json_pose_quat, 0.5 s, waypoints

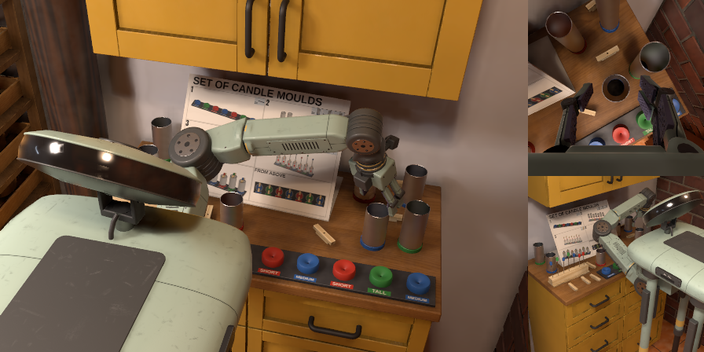R 650 -374 144, 36 -21 -91, -50 -86 0, 74. Camera -478 -339 1017, 78 16 -60, 22 -97 3
{"arm": {"position": [0.650, -0.374, 0.144], "rotation": [0.058, 0.943, -0.254, 0.208], "gripper": 0.074}}

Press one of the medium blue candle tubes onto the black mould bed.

{"arm": {"position": [0.655, -0.377, 0.120], "rotation": [0.056, 0.943, -0.251, 0.212]}}
